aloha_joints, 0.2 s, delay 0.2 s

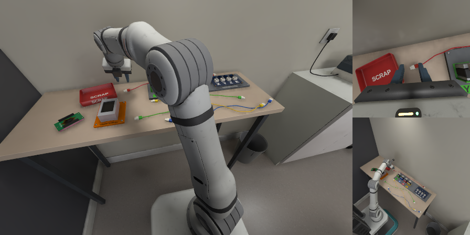R joints -30 22 77 -11 55 37, 644 294 76, 46 8 -89, -3 -99 -11, 38. Torso joints 226. Base. Head -10 45. Camera 4 135 400, 70 -13 -71, -18 -98 0
[-0.519, 0.380, 1.345, -0.190, 0.965, 0.653, 0.34, 0.226, 0.000, 0.000, 0.000, -0.183, 0.785]

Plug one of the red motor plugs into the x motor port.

[-0.475, 0.450, 1.149, -0.035, 1.195, 0.797, 0.34, 0.226, 0.000, 0.000, 0.000, -0.183, 0.785]
